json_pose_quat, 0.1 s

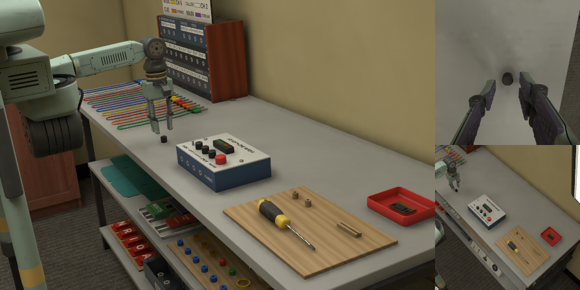R 629 358 55, 0 -1 -100, -100 6 0, 36. Base. Camera -8 -1182 576, 44 83 -34, 86 -50 -8
{"arm": {"position": [0.629, 0.358, 0.055], "rotation": [0.003, 0.687, -0.727, 0.002], "gripper": 0.036}, "base": [0.000, 0.000, 0.000]}

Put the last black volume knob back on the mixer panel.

{"arm": {"position": [0.630, 0.359, 0.052], "rotation": [0.000, 0.687, -0.726, 0.001]}}
